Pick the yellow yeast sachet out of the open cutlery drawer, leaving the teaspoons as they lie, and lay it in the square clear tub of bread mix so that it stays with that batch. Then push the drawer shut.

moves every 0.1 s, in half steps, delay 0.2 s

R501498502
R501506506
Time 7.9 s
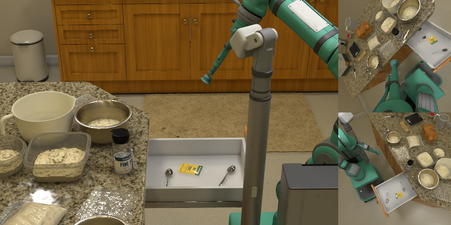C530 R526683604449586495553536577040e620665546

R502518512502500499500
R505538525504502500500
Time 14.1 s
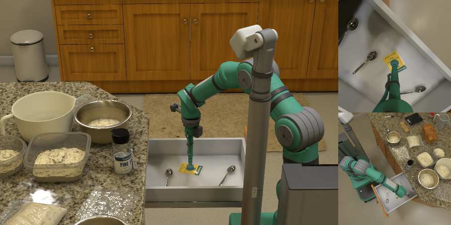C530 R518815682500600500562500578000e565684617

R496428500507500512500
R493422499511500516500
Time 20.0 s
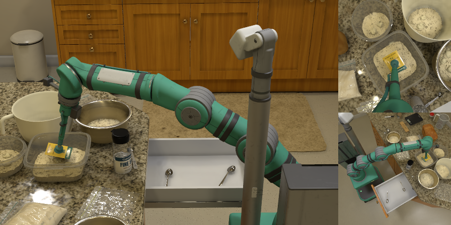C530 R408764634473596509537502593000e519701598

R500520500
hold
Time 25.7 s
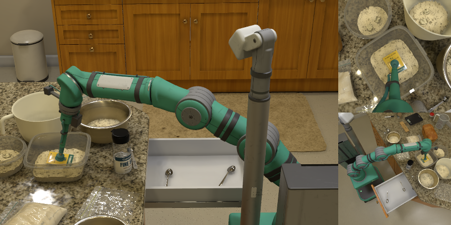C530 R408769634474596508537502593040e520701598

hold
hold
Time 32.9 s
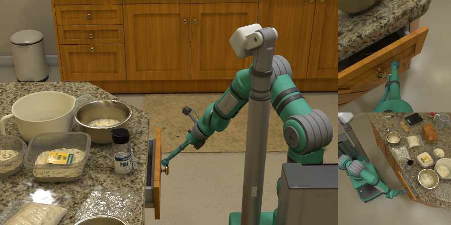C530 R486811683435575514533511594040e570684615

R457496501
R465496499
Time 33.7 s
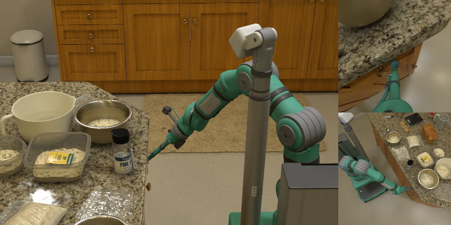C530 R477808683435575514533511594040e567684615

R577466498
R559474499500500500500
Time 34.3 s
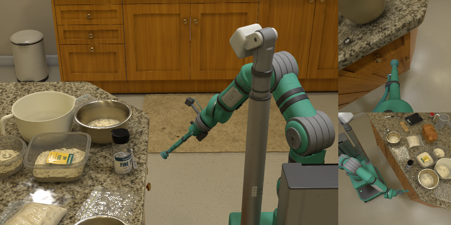C530 R495801683435574515533511594040e577678609

hold
hold
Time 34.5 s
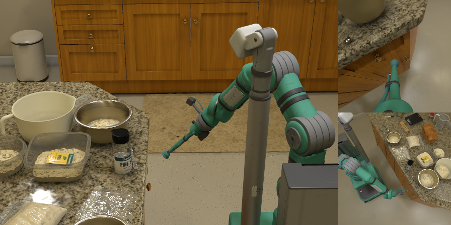C530 R495801683435574515533511594040e577678610

hold
hold
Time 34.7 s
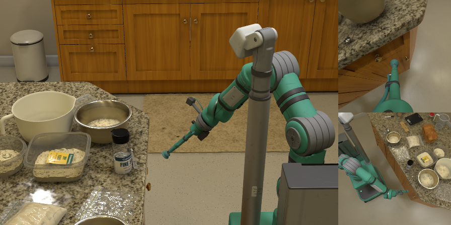C530 R494801683435574515533511594040e577678610

hold
hold
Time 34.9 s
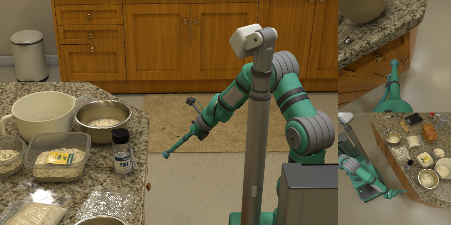C530 R494801683435574515533511594040e577678610

hold
hold
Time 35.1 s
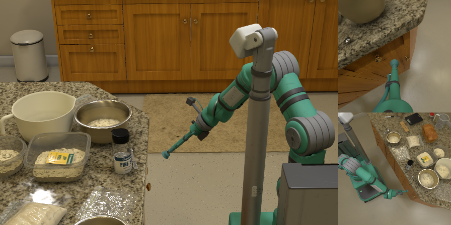C530 R494801683435574515533511594040e577678610

done
